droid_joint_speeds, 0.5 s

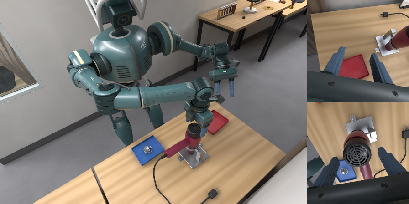R joints 102 0 -98 68 -76 87 160, 493 55 218, 0 0 -100, 100 -8 0, 80. L joints 20 57 -2 128 -114 83 12, 455 279 235, 60 -30 -75, -45 -89 0, 52. Torso joints 424. Base. Camera 765 -289 812, -60 35 -72, 56 82 -7

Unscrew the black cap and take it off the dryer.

[-0.07, 0.00, -0.06, 0.02, -0.04, -0.08, 0.16, 0.27, 0.00, 0.00, 0.00, 0.00, 0.00, 0.00, 0.00, 0.53, 0.000, 0.000, 0.000, 0.000]
